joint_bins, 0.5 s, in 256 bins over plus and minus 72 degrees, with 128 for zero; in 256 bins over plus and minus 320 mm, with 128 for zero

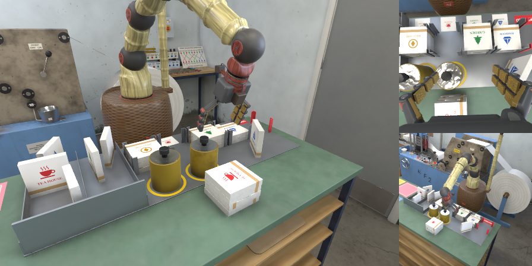R joints -7 36 19 66 3 82 6, 638 87 160, -40 1 -92, 1 100 1, 132. Torso joints 249. Base. Camera 1180 -327 456, -76 48 -43, 53 85 1

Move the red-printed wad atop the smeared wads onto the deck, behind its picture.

135 139 125 111 123 105 123 255 128 128 128 128
